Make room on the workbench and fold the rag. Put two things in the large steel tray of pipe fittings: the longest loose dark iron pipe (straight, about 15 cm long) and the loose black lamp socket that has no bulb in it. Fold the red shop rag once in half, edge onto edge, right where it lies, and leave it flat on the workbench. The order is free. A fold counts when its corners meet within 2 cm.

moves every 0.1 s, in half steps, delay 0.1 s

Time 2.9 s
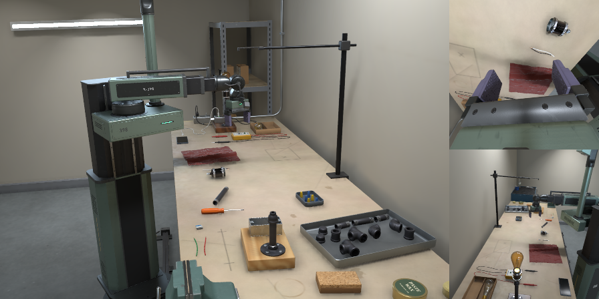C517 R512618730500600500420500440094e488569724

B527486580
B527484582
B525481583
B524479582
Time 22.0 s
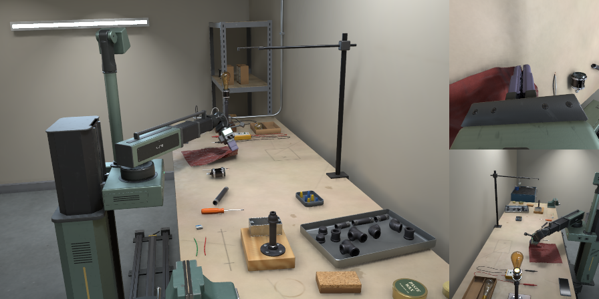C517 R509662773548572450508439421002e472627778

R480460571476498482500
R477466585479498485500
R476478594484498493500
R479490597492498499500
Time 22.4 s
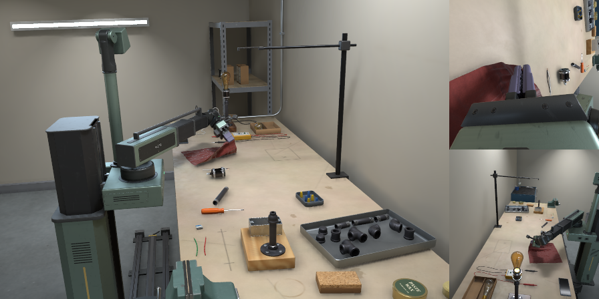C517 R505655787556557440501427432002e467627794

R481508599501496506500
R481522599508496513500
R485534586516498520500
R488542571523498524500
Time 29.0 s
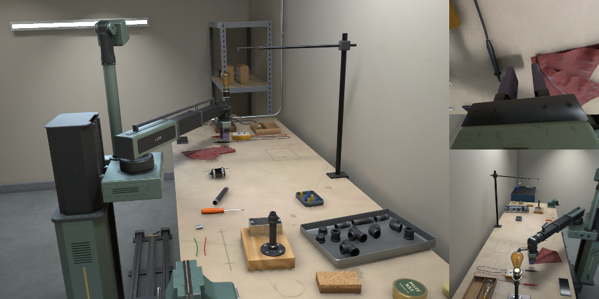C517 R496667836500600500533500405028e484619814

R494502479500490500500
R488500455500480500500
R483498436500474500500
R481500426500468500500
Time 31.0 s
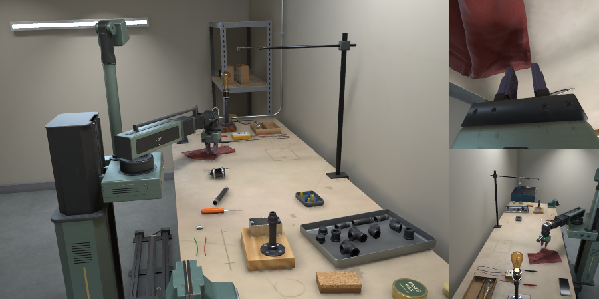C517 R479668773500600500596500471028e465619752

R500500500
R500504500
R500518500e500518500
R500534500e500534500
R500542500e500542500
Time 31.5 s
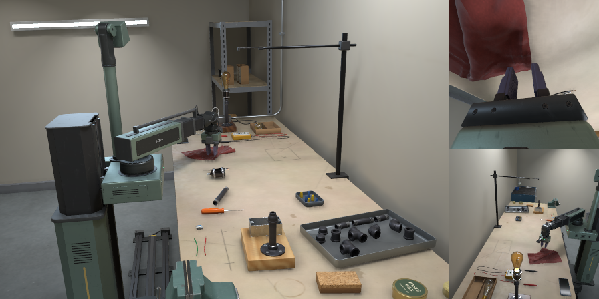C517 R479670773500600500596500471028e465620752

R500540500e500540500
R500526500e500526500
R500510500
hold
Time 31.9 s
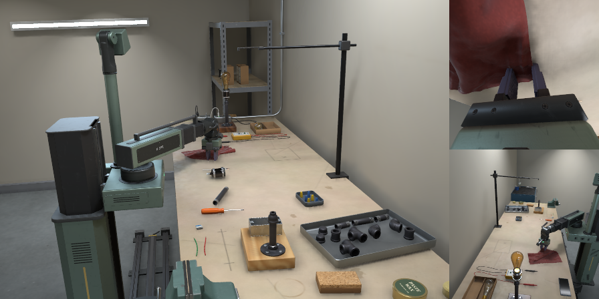C517 R479677773500600500596500471028e465628752

hold
R500500500500500500490
R500500502500500500490
R500502502500500500490
hold
R500500500500500500490
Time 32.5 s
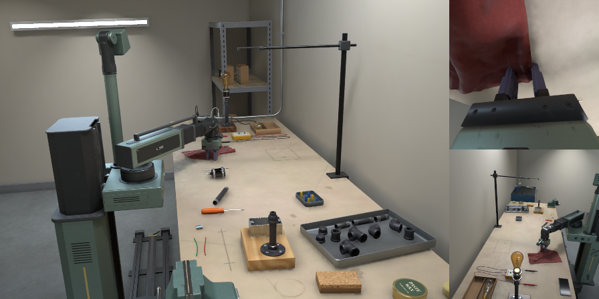C517 R479677773500600500596500471019e465629752

R502500502500500500490
R502500502500500500491
R500502500500500500491
hold
hold
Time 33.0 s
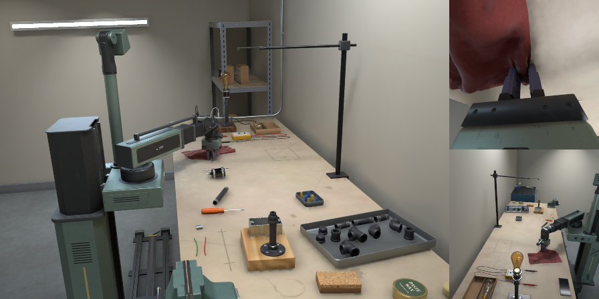C517 R479677773500600500596500471018e465628752

R500500502500500500493
R500500502500500500495
hold
hold
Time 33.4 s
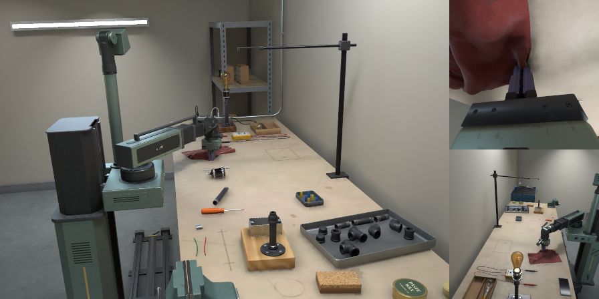C517 R479677773500600500596500471003e465628752

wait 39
R500494500
R500490500
R500492500
hold
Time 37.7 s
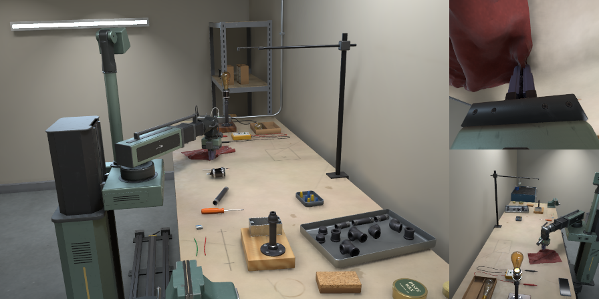C517 R479676773500600500596500471003e465627752

hold
R500500500494500491500
R502498500489500482500
R500496502484500476500
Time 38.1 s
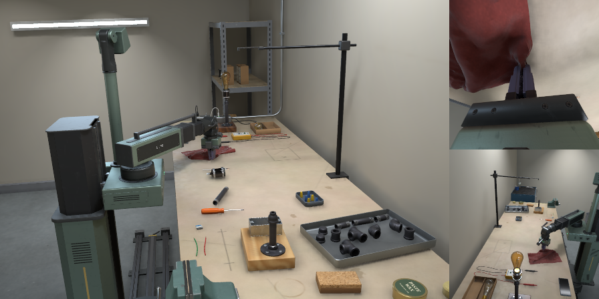C517 R479676773505600497596495471003e464627753

R500492502481500471500
R501486504480500469500
R501480506478502469500
R500476510478502467500
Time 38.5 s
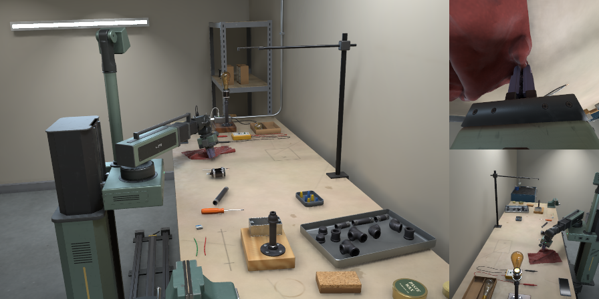C517 R479673774526595483592470473003e456627759

R498474513480504467500
R495470515484506466500
R491466520484508466500
R484462525486510466500
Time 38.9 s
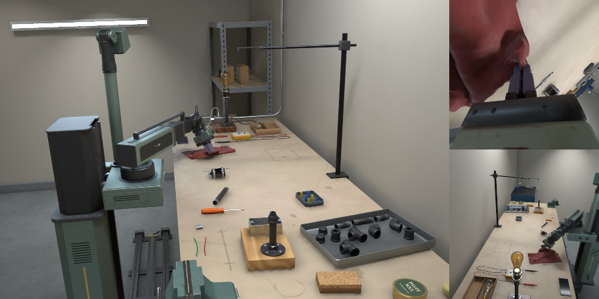C517 R478667777548582469580444476003e447627767

R477462530492512467500
R468464536496516468500
R463468541502518467500
R453476547509520470500
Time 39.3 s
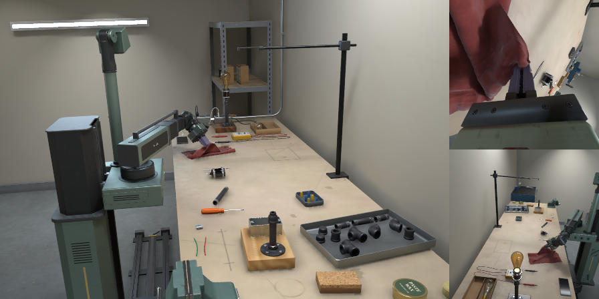C517 R472659784563566459560425472003e437627778

R446482548514522475500
R442492549521522480500
R439504547526522485500
R441514543528522495500
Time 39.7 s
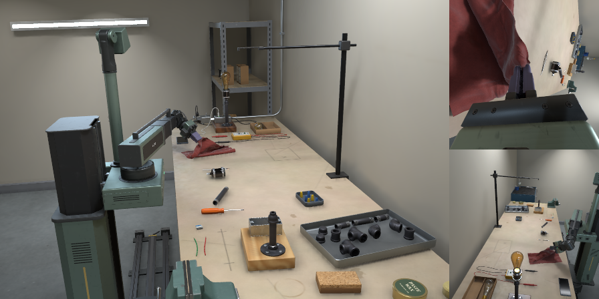C517 R460656795567560456540421453003e425627790

R444524538531520503500
R450532529530518509500
R455536522529516515500
R466534516526512520500
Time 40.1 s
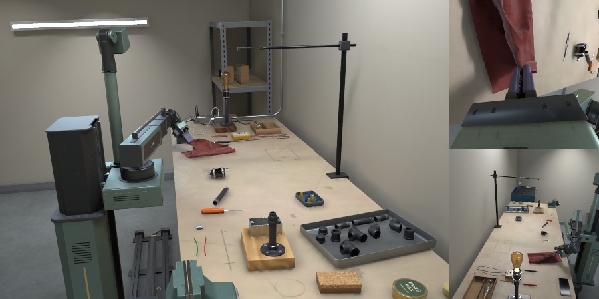C517 R448661802559571461533435431003e417627796

R477528510522508519500
R489516504512506512500
R496506501
hold
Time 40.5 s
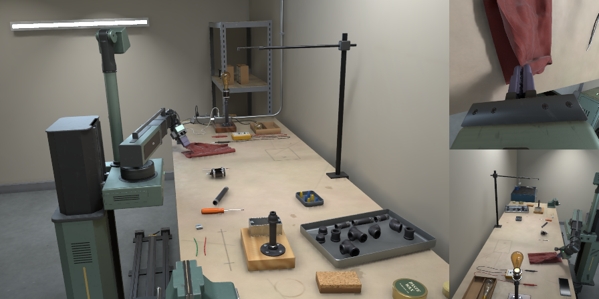C517 R443666804549581467534448422003e417627795

hold
hold
R496510501507502507500
R490518502515506514500
R488522502517508517500
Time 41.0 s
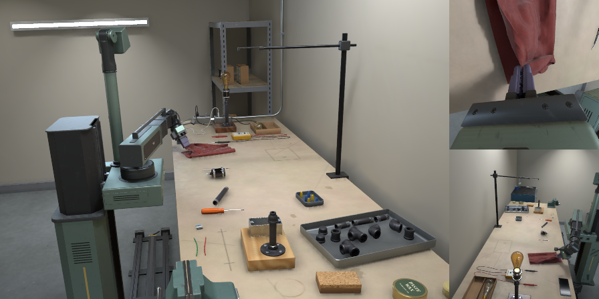C517 R443668804546584470535452420003e417627795

R486524502520508519500
R488524500520508523500
R491520497521508525500
R495516497519506525500
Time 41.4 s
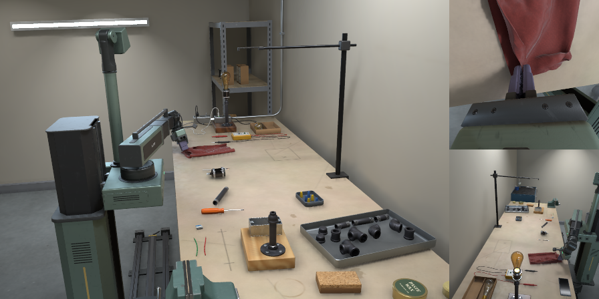C517 R440673805530593480536470412003e421627790

R496514499519504527500
R498512498519502527500
R498508498517500525500
R500504498514500520500
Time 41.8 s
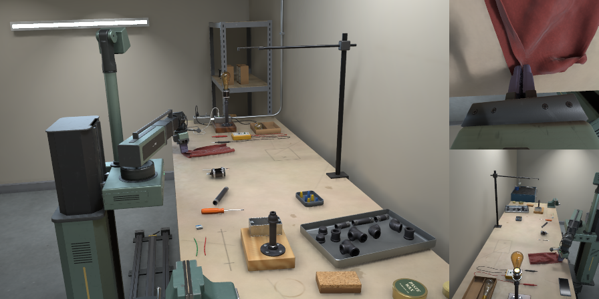C517 R439675804510599493537490408003e428627784

R500502500511500516500
R500500500506500509500
hold
hold
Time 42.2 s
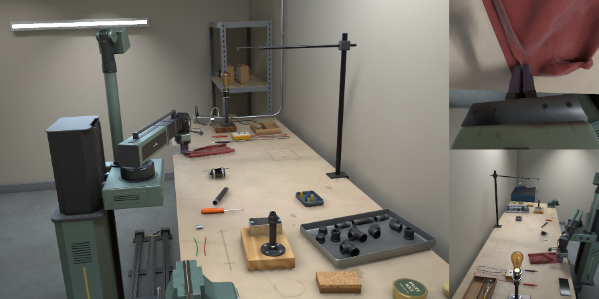C517 R439676804500600500538500408003e433627780

hold
hold
hold
hold
R500500500500500500525
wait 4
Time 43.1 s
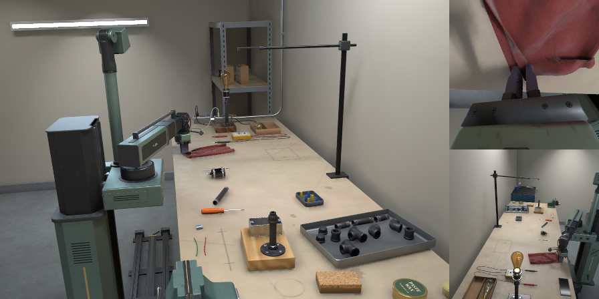C517 R439676804500600500538500408018e433627780

hold
hold
hold
R494500511
R490500524
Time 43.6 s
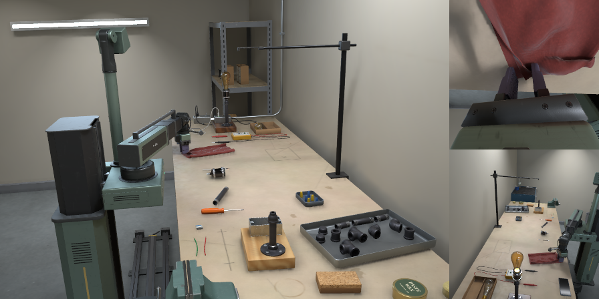C517 R439676804500600500538500408028e433627780

R489500528
R489500528
R488500526
R490500526
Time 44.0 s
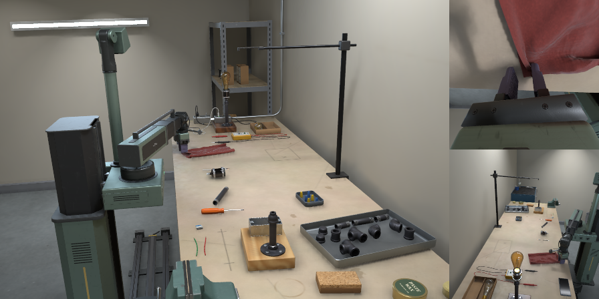C517 R437676810500600500538499408028e431627786

R495500515
hold
hold
hold
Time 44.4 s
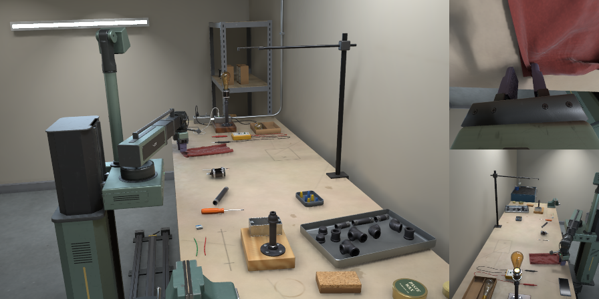C517 R435676813500600500538500408028e430627789

hold
R500504500
R500508500
hold
R500502500
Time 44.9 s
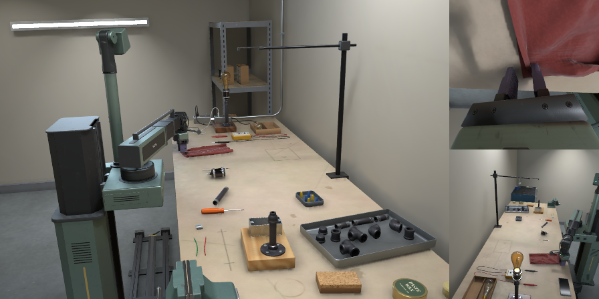C517 R435677813500600500538500408028e430628789

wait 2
R500500500
R500490502e502490500
R500474502e502472500
R500456500e500462498
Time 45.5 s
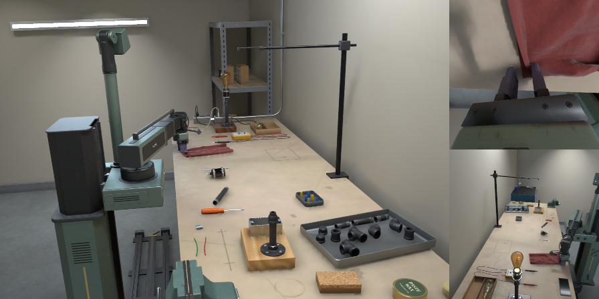C517 R435676813500600500538499408028e430627789

R500448498e500456498
R500444500e500456498
R500448500e500458500
R500456500e500458500
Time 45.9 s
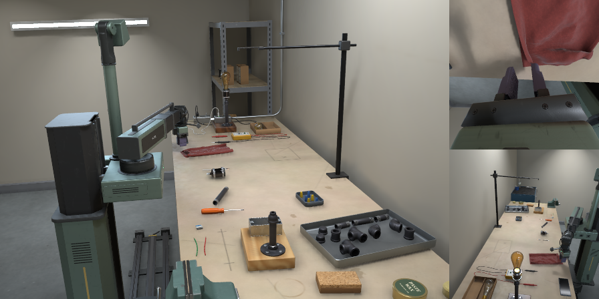C517 R435665813500600500538500408028e430615789

R500474500e500474500
hold
hold
R501502496500490500500
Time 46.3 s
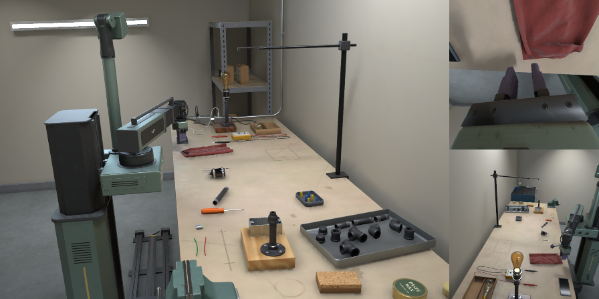C517 R435660813500600500538500408028e430612789

R503500491500480500500
R504500489500476500500
R504500487500474500500
R504500489500476500500
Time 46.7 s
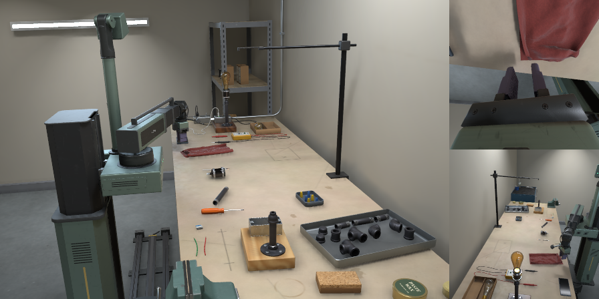C517 R436661811500600500551500414028e431612787

R505500493500482500500
R503500495500490500500
hold
hold
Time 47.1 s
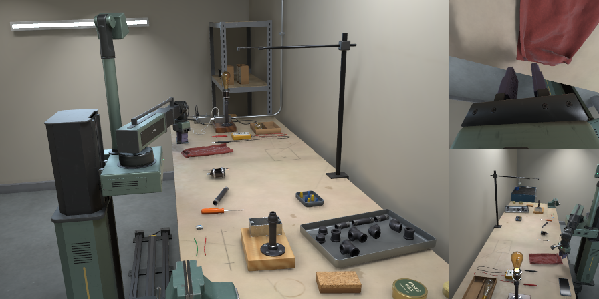C517 R437661810500600500561500421028e431612785

hold
R500504500
R500518500e500518500
R500534500e500534500
R500546500e500542500
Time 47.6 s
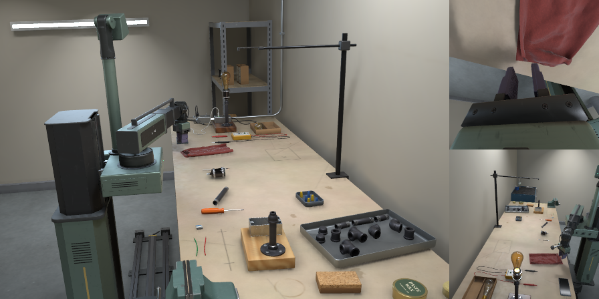C517 R437662810500600500561500421028e431614785

R500552500e500544500
R500552500e500544502
R500544500e500542500
R500530500e500530500
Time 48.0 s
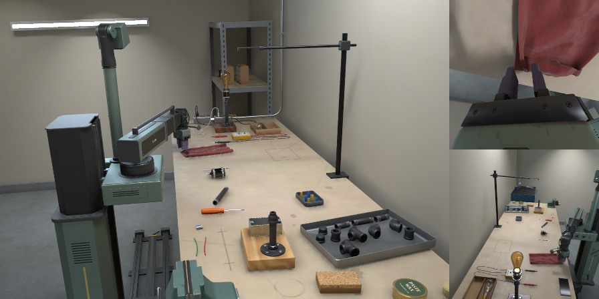C517 R437672810500600500561500421028e431623785

hold
hold
hold
hold
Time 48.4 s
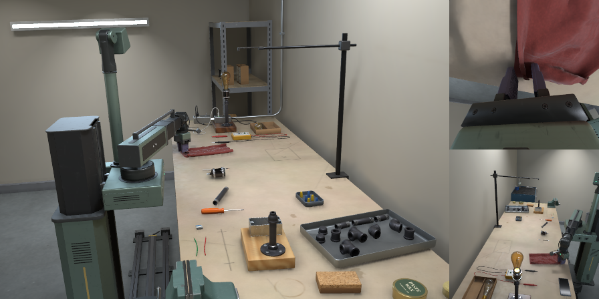C517 R437676810500600500561500421028e431627785

R500500500500500500485
hold
hold
hold
hold
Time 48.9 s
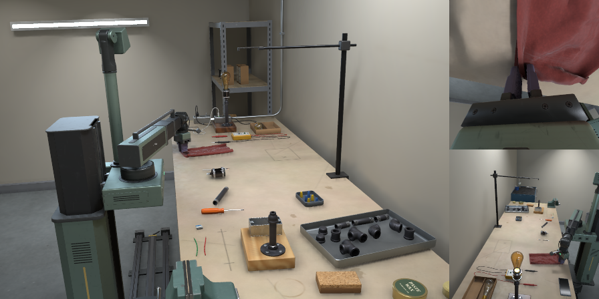C517 R437676810500600500561500421013e431627785

hold
hold
R500496500
hold
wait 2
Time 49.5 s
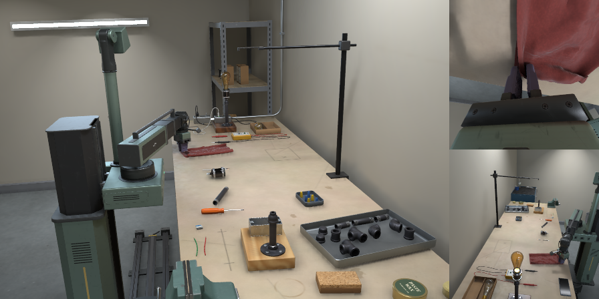C517 R437675810500600500561500421013e431627785

R500498500500500500487
hold
hold
hold
hold
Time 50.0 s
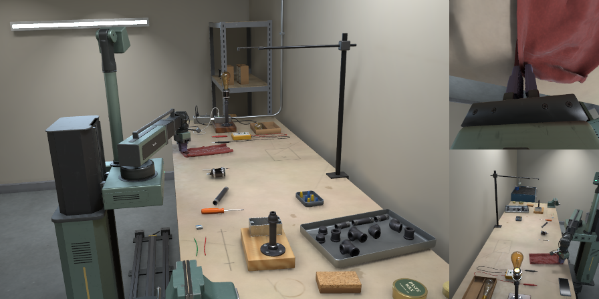C517 R437675810500600500561500421002e431626785

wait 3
R500498500
R500488500e500488500
R500472500e500472502
R500462500e500462500
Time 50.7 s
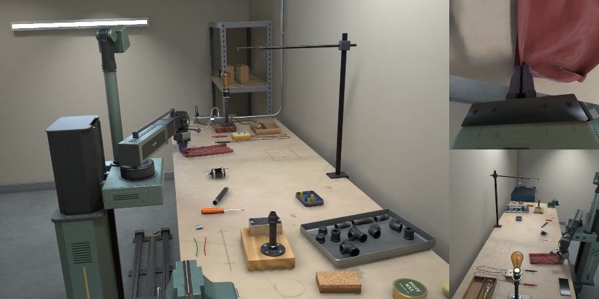C517 R437674810500600500561500421002e431625785

R500466500e500466500
R500482500e500482500
hold
hold
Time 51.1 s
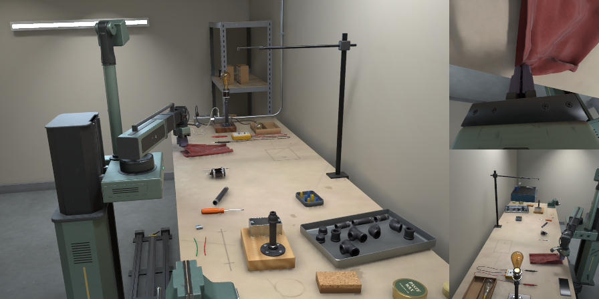C517 R437667810500600500561500421002e431619785

hold
hold
R498500502491504497500
R499498504484510493500
R499496504478514488500
